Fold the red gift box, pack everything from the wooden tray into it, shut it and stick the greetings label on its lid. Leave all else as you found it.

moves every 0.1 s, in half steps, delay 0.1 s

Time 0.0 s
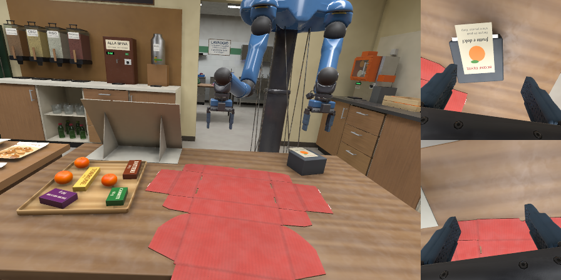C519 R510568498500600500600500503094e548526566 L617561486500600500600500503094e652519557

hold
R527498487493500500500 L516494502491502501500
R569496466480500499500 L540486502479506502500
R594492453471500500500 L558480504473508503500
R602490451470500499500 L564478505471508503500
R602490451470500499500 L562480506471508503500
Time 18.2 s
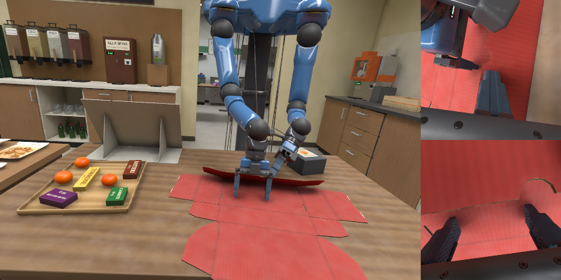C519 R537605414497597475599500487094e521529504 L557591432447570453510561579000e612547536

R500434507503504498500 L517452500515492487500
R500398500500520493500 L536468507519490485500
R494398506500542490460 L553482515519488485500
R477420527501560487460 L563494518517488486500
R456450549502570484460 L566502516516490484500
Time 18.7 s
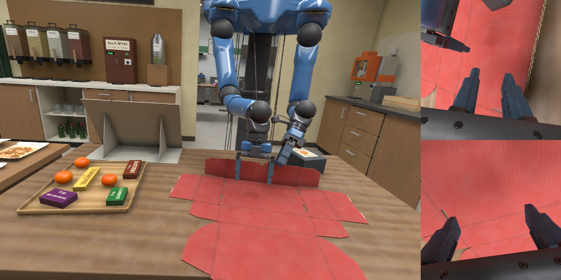C519 R536585416497597477594495466094e519533509 L566580434460582460509547588034e611546533

R440478565500574483500 L565504514518488483500
R434492571500576483460 L562504514518488483500
R432500575503576483464 L562506514516488484500
R433504576503576483500 L563506515515488483500
R433506576502576484500 L565504514515488483500
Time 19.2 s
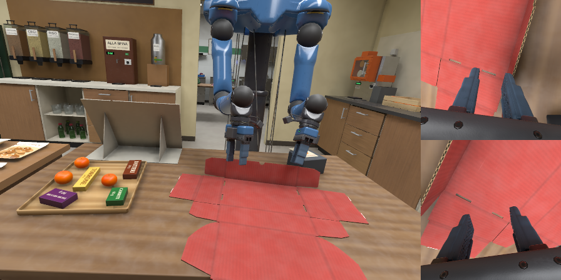C519 R520581434498598480549483414054e511542525 L584581437476592470505532595034e612546531

R433506576502576484500 L565504514515488483500
R434506574503576486500 L565504514515486483500
R437506571501572487500 L561504515513488484500
R450504555500556490500 L548502511510490486500
R467504537501536494500 L532502508508494490500
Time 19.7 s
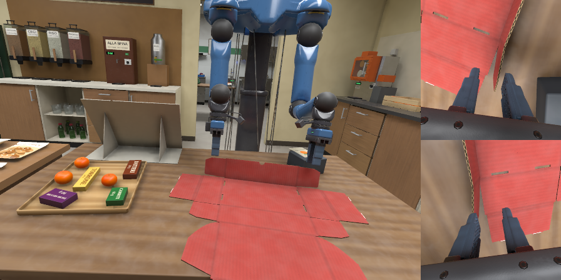C519 R504582452498598482486481403034e507546540 L599582441492598480499520598034e613546529

R485502517502518499500 L514502503
L504502499501498497500
hold
hold
hold
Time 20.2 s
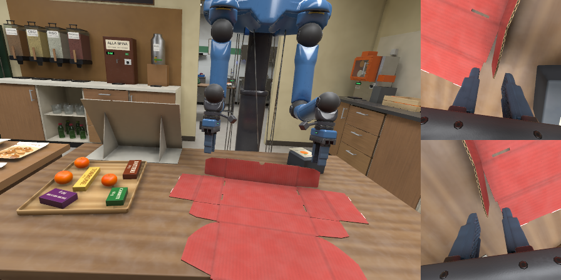C519 R499582457497598483469483407034e507547544 L604582442498598483496517598034e613546529

hold
L499500503
L499500503
hold
hold
R501528502502502499500 L501528502503498501500
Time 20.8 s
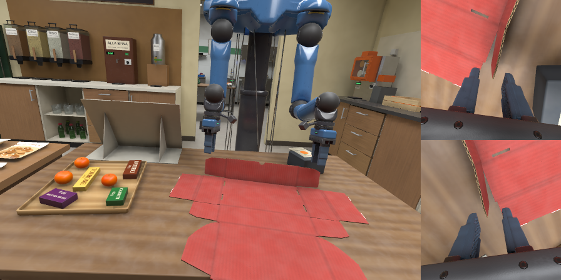C519 R499582457497598483469483407034e507547544 L604582442498598483496517598034e613546529

R505554504503504498486 L503554501506498501486
R503558505506502498500 L503556501507498500500
R501544502509500499500 L503544501506498498500
R500526500 L501526502
R500510500 L500510500
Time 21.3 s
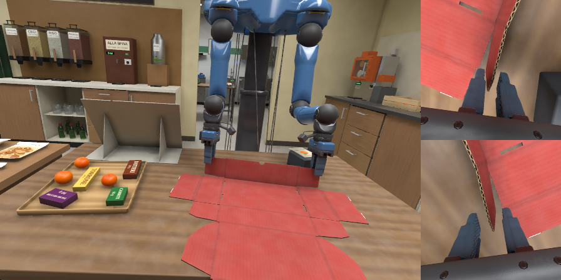C519 R500594458498599488467488406032e507547544 L604594442498599488494512599020e613546529

hold
hold
R500500500500500500480 L500500500500500500480
R500500500
hold
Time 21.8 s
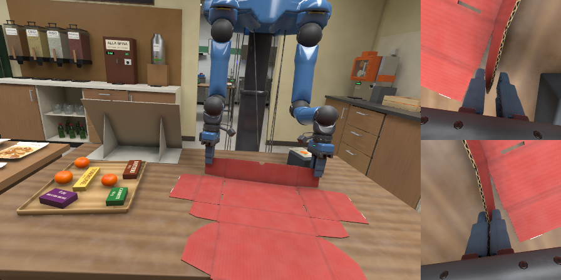C519 R500595458498599488467488406006e507547544 L604595442499599488494512599020e613546528

hold
hold
hold
hold
hold
R499490491503496501500 L498488489503504501500
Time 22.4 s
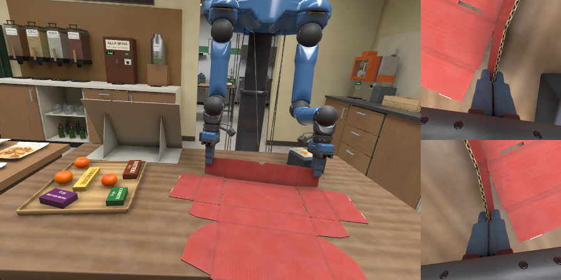C519 R500595458498599488467488406006e507547544 L604595442499599488495512599006e613546528

R497482478503488501500 L497480478504512499500
R494486463502464503500 L495484465502536496500
R494496456502438506500 L493496457500564493500
R501500448501416509500 L484500451499586491500
R511500442502402511500 L471500447499598491500
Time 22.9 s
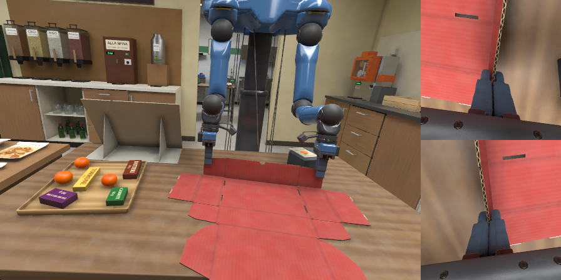C519 R499593448498599489510490401005e506544533 L603592432499599490538510592006e612543517

R526500439502394511500 L456500450499606491500
R536502442502392511500 L448502455498608489500
R548504453501390512500 L439502467498610489500
R556506462501390512500 L432502478498612489500
R564510476501390512500 L431504494498612489500
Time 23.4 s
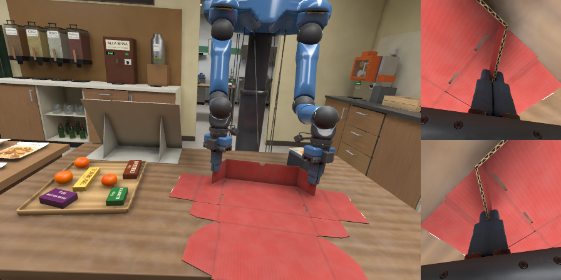C519 R509592433498599490590497457002e509539519 L588592422499599490599503515006e606537506

R567512489501390512500 L432506507498612489500
R568512505501390512500 L435506522499610488500
R567512517501390512500 L440506536499610488500
R561510533501390512500 L449504549498610489500
R553508544500392510500 L459504557498610489500
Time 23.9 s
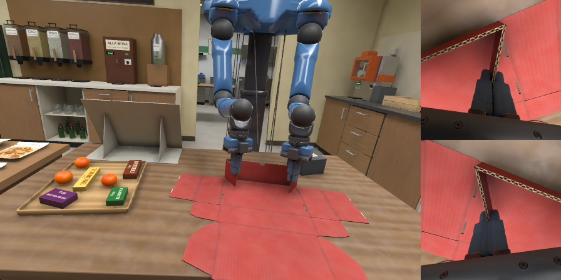C519 R527592435498599490582507557002e514539519 L572593428498599489562493422006e601538509

R542508549501402509500 L474502558499600488500
R530506545501416509500 L486500551500584490500
R517504532501442509500 L495500535501556494500
R507504517502470506500 L498498518501530497500
R504504509499484503500
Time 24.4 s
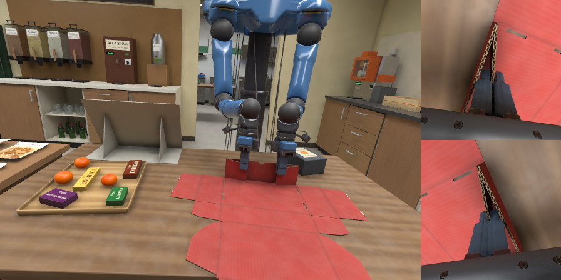C519 R534593444499599490533510594003e515542527 L568593439499599489503489401008e602542518

R502504503 L496498501501506502500
R500502493500508500500 L496498491502490503500
R495502482501528497500 L500496478501470504500
R481502465498560494500 L506498459500438507500
R464502454497590492500 L517498443502408511500
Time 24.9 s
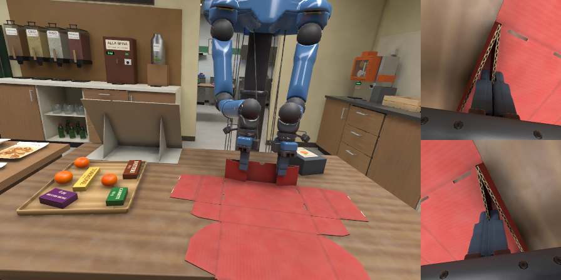C519 R532593440499599490554509584002e516541524 L569593435499599489526490404006e601540514

R451504456498606489500 L533500442502396511500
R441506463497610488500 L542502448502392511500
R436508476497610488500 L552504460501392512500
R437508489496602491518 L555504470501398512514
R460508498496564493500 L536504485500436507500
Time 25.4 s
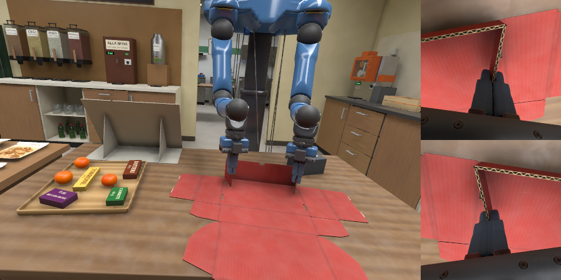C519 R518592432499600491600502509002e512538516 L579593423498599490592498462006e602537506

R484508501 L513504494
R497508502496504501500
hold
hold
L501500502500500500500
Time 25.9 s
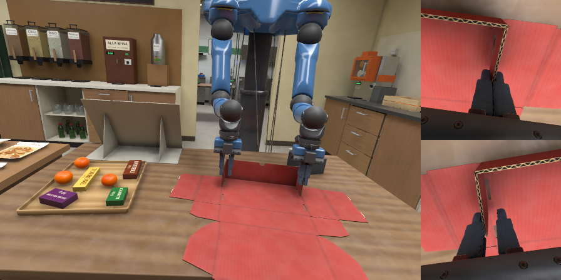C519 R515593432499599490599500490020e511538518 L582593421498599490598500480010e604536505

L501500502
hold
hold
R500458500 L500458500
R499420503496500501500 L499418503496498501500
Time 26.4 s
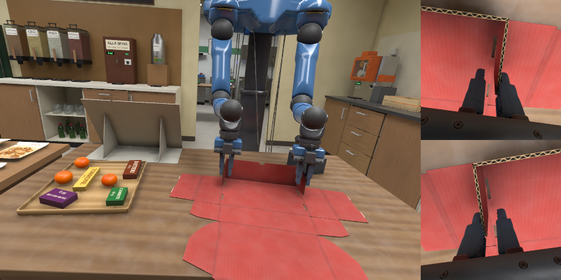C519 R515593432499599490599500490020e511538518 L582592422498599490598500480020e604536505

R499424520488504501500 L503422522487494502500
R498450540482506502500 L507452543482492502500
R499478544482504502500 L508482548483492504500
R499500537488504501500 L505500540488494503500
R499508520 L503508522
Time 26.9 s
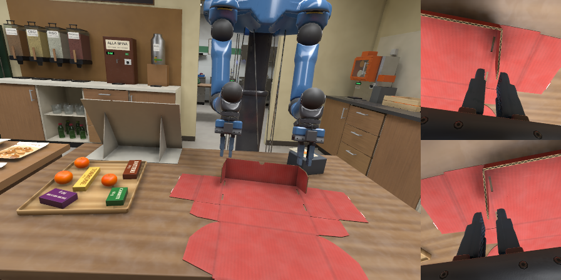C519 R514579440497597477599500486020e510543530 L584579430497597476599500486020e607542518

R501506504
R499504498500500500500
hold
hold
B505500500
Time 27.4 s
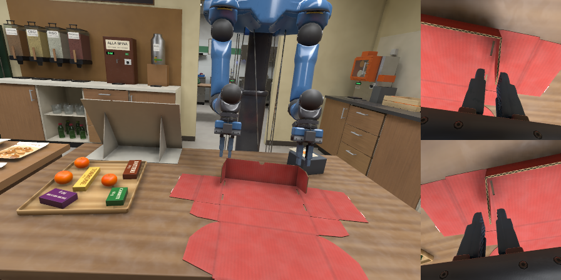C519 R514580440497597476599500486020e510544531 L584580431497597476599500486020e607543519

R501498502 B513501500
B519502500
B520501499
B517501499
hold
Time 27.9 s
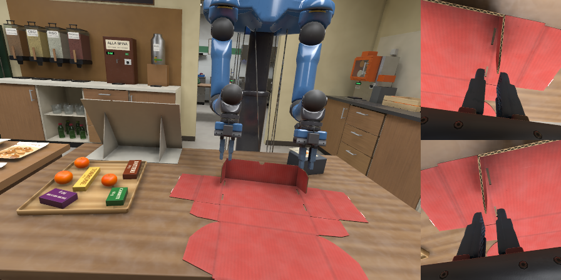C519 R514580431497597477599500486020e510544523 L583580421497597477599500486020e607543510

hold
hold
hold
hold
hold
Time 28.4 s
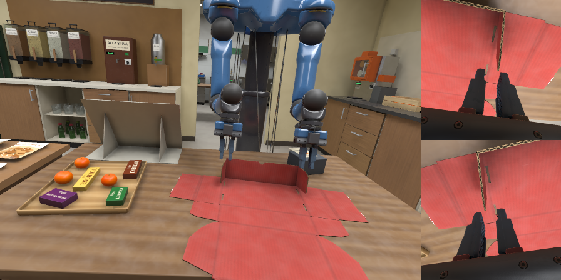C519 R514579433497597476599500486020e510544523 L583579423497597476599500486020e607543510

hold
hold
hold
hold
R462502468491500501500 L475504464491500501500
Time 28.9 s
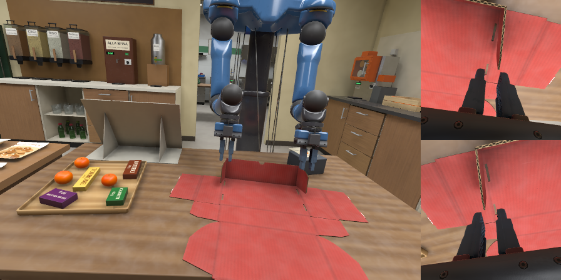C519 R514579432497597476599500486020e510544522 L583579422497597476599500486020e607543510

R424508433485500503480 L450510423485500503480
R407512420482500502500 L442514407482500502500
R409514419481500503500 L443518408481500503500
R416520422481500503500 L449528414481500503500
R427532424481500503500 L458540420479500502500
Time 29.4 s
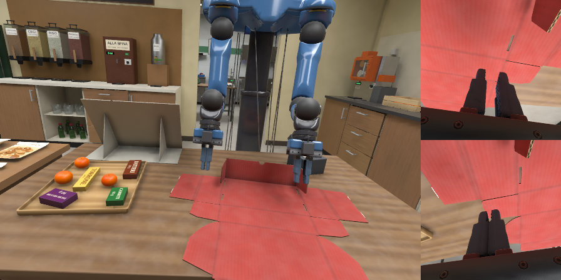C519 R492583412495592462599500486000e504540513 L569585399495592462599500486003e600536497

R446558428478500503500 L472560430478500503500
R468576435479500505500 L484572441479500505500
R485568452485500503500 L493562457485500503500
R494546470489500502500 L497542473489500502500
R498530487 L499526488
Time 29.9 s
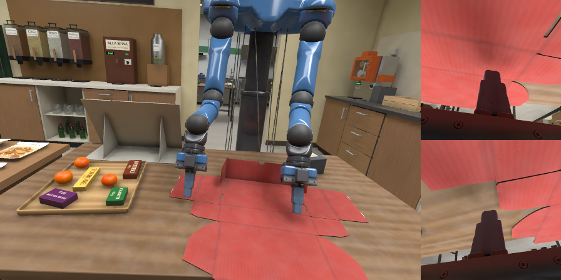C519 R483600397493586449599500486000e501536505 L565601385493586449599500486000e596530488

R502518499 L501516497
R503508501 L500510500
L501510502
L500510500
L500510500
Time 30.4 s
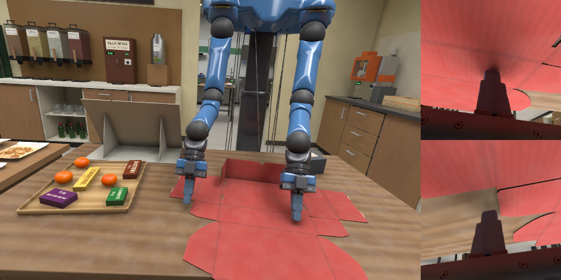C519 R483602397492585448599500486000e501536504 L565604385493585448599500486000e596529487

L501510502
R500500500
hold
hold
hold
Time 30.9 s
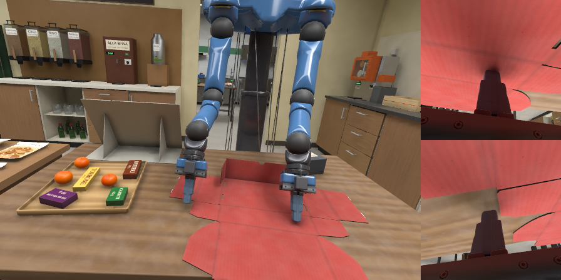C519 R483602397492585448599500486000e501536504 L565604385493585447599500486000e596529487

hold
hold
R501502497
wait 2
R499500498
hold
R501504497
R501510494
R503512493
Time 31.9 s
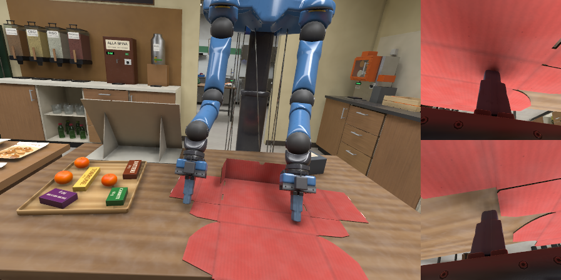C519 R483603396492585448599500486000e501535503 L565604385493585447599500486000e596529486

R501512494
R503512498
R508506497
R513502498
R515502497
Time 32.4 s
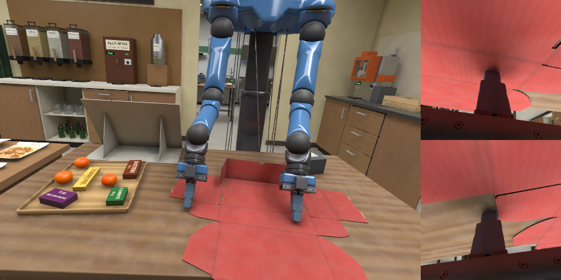C519 R484605395492585448599500486000e501535502 L565604385493585447599500486000e596529486

R515498497499500498500
R512492497
R511486498
R511484498
R511484498
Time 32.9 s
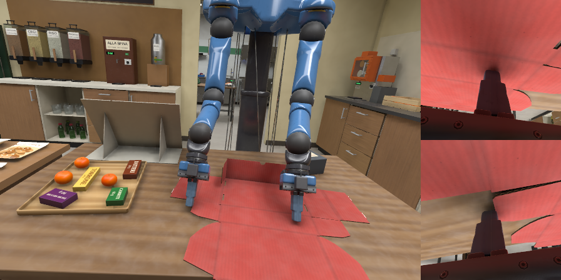C519 R486603395491585447599501485000e501535503 L565604385493585447599500486000e596529486

R511480498
R514474495
R517470496
R524466496
R530466494
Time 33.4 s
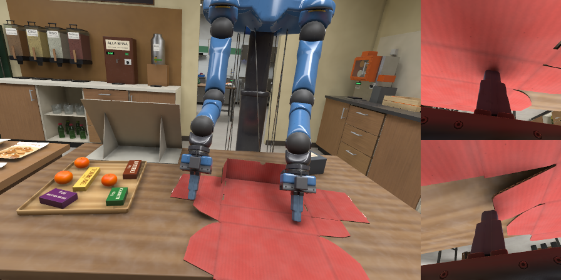C519 R488595395492585447599501485000e503536505 L565604385493585447599500486000e596529486

R537470494
R543472493
R549480491
R555488489
R555490489
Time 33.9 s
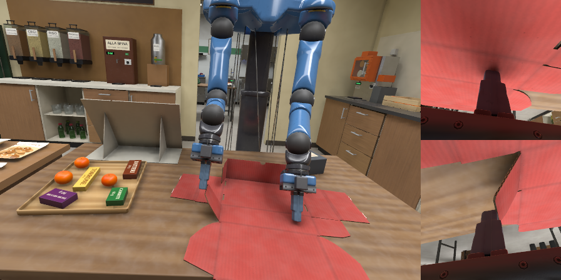C519 R497587394492585447599500485000e506536504 L565604385493584447599500486000e596529486

R557494491
R555504492
R552514491
R547524490
R543532493
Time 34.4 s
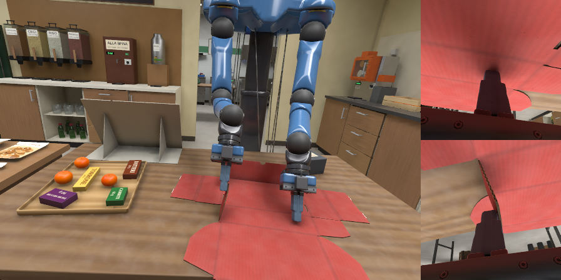C519 R513588391492585447599500486000e512534501 L565604385493585447599500486000e596529486

R534540494 L506490501
R525542495 L516454499
R518538498 L542438491
R513534501 L577460489
R507528500 L601484485
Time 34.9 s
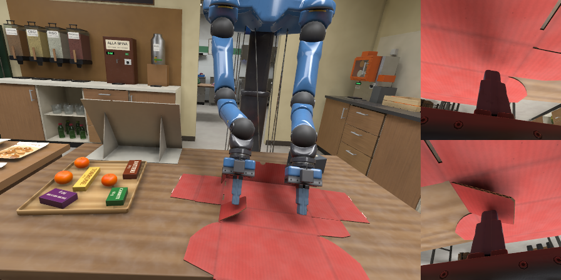C519 R520598390492585447599500485000e515532498 L571595384493585448599500486000e601533490

R504522499 L606494482
R503518501 L604502483
R501518502 L603512484
R501514502 L580522487
L542534494
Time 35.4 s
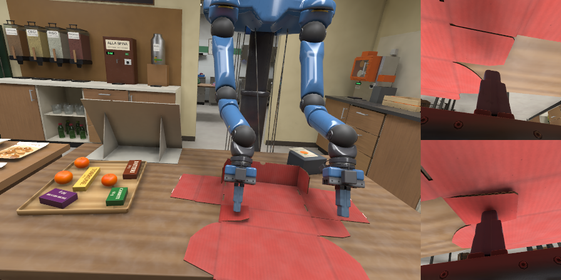C519 R521602390492584447599500486000e515531497 L600596379492585448599500486000e611532488

L512534497
L501524497
L498514497
hold
hold
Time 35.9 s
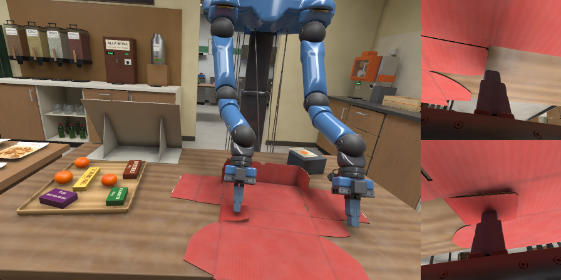C519 R521602390492584447599500486000e515531497 L603602379493585448599500486000e612531486

hold
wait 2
L501502497
L501504494
hold
hold
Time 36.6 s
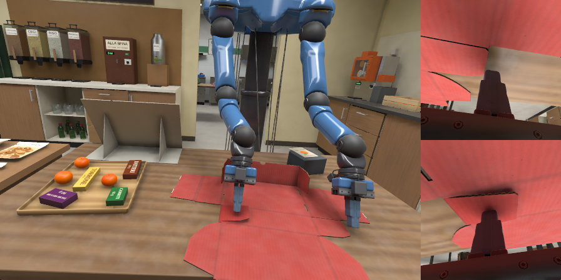C519 R521602390492584447599500486000e515531497 L603602378493585448599500486000e612531486

hold
L503508498
L506514498
L505514497
L501514497
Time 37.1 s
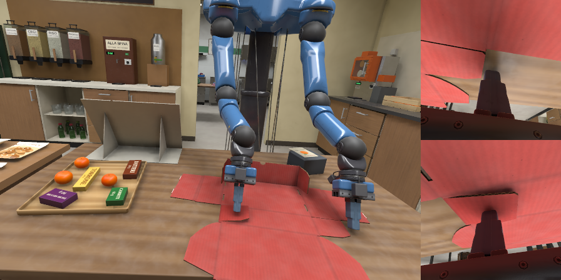C519 R521602390492584447599500486000e515531497 L604604378493585448599500486000e612531485

L494508499
L487506499
R501514502 L483506500
L483504500
L487498499
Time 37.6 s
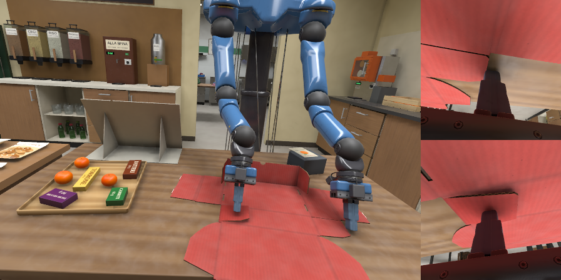C519 R522602390492584447599500485000e515531497 L602605379493585447599499487000e612530485

L488492501
L488486501499502503500
L487484499
L487484499
L486480500
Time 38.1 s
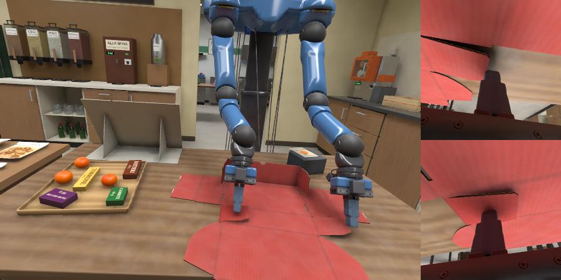C519 R521602390492584447599500485000e515531497 L602601379494585447599499486000e611531486

L481474501
L477470501
L471468503
L463470503
L457474505
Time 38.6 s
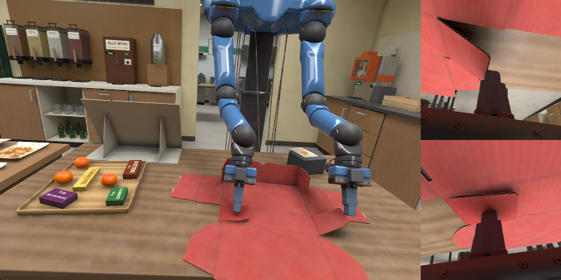C519 R521602390492584447599500485000e515531497 L597591379493584447599499486000e610533489

L450478505
L444486506
L441494506
L442498503
L443498505
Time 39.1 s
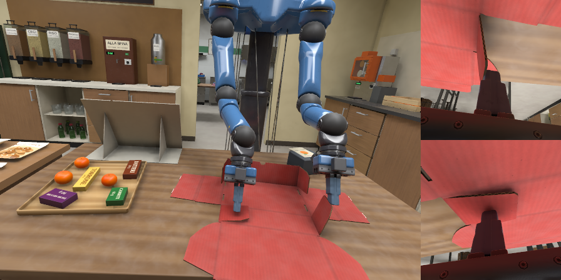C519 R521602390492584447599500485000e515531497 L583586381493585447599500486000e604533490

L447510507
R498510501 L450520505
R498488501 L455530504
R495458503 L462536504
R479430502 L469540504
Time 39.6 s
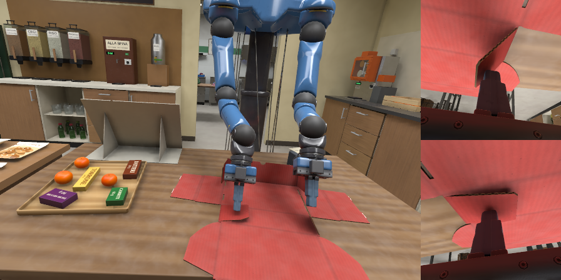C519 R521600390492585447599500486000e515532498 L571591383492585447599500486000e600532490

R463420506 L477540506
R451420509 L486536505
R448426509 L489532502
R456442506 L494526502
R468458502 L498520501
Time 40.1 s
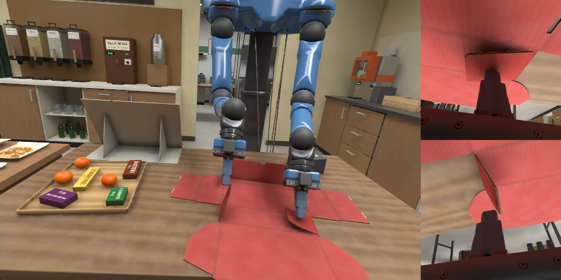C519 R510580392493585447599500486000e511535502 L566601383492585447599500486000e597530487

R484476501 L500510500
hold
hold
hold
R501500487501482512500 L503484501
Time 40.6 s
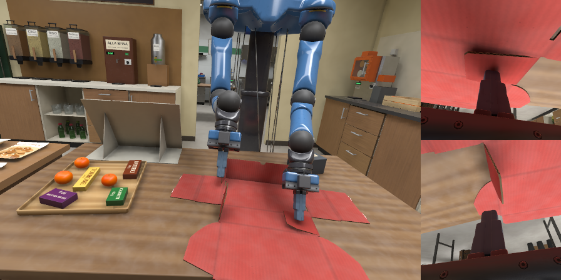C519 R507576392492585447599500486000e509535503 L566602383492584447599500486000e596529486

R503500476501466523500 L509462499
R505500472501460526500 L523438494
R507500474501458526500 L537424494
R505500475499458527500 L549420494
R503502476499460527500 L548428499502500499540
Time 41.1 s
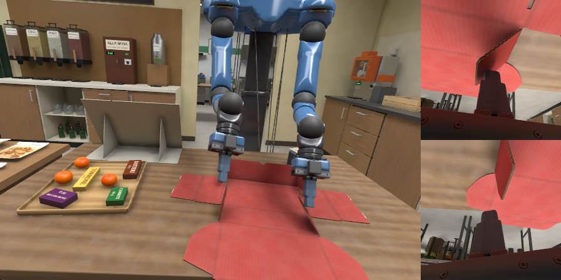C519 R509576385492583445595523522000e510532497 L573586382492585447599500486000e601533490

R503506476502460528500 L506450534511500498540
R503510476502460528500 L460478573518500498540
R501514480500460529500 L432496589521500495540
R501520487500460529500 L424510588522500497540
R500522490499462527500 L422530577522500497540
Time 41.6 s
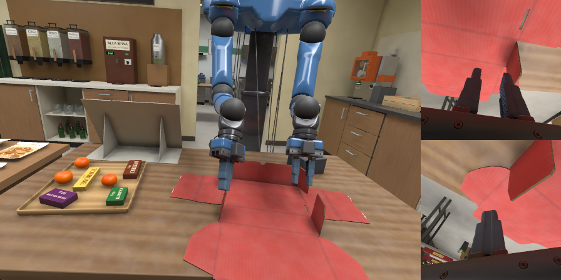C519 R509580379491582443570546555000e511528493 L564580399494592460599500486043e598536496

R500524490499462527500 L424550563524500496540
R500524493500460529500 L443574544522500497536
R500524493501460531500 L465588526516500499500
R499526496501462531500 L486578515509500499500
R499524496502464528500 L496552505
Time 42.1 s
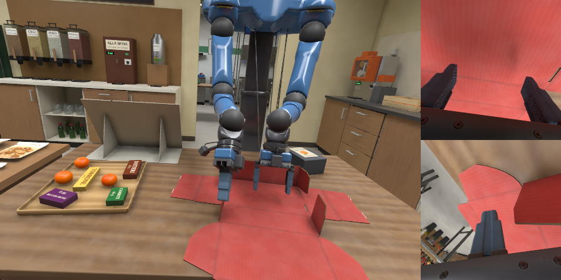C519 R509586377491580440535559573000e511528492 L551597410497597475599500486094e592533495

R501516497500472522500 L499532503
R499508498500482514500 L499518503
R500506500500490507500 L500512500
R500502500 L500510500
L499508498
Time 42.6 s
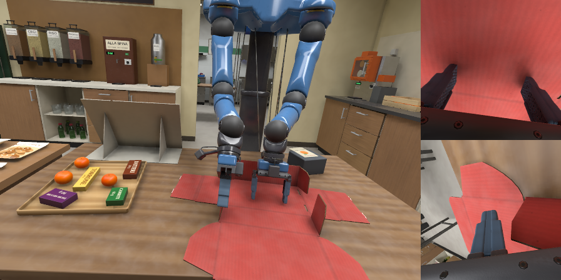C519 R509590377491579439511562578000e511527491 L551605410497597476599500486094e591532494

L500510500
L501516502
L501522502
L501524502
hold
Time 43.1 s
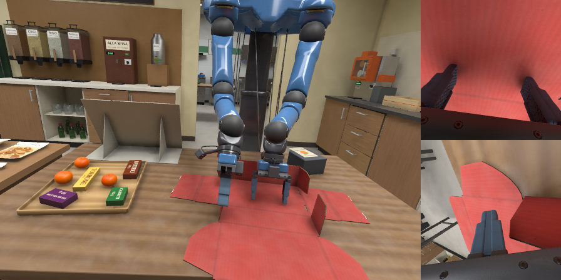C519 R509589377491578439511562578000e511527491 L551605410496597475599500486093e590531493

hold
hold
hold
R498504494
hold
R498504494
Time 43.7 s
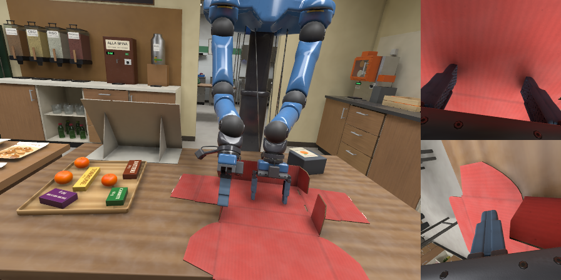C519 R509589377491578439511562578000e511527490 L551605410496597475599500486093e590531493

hold
hold
R499504503
R500504510
R503500515
R503492519
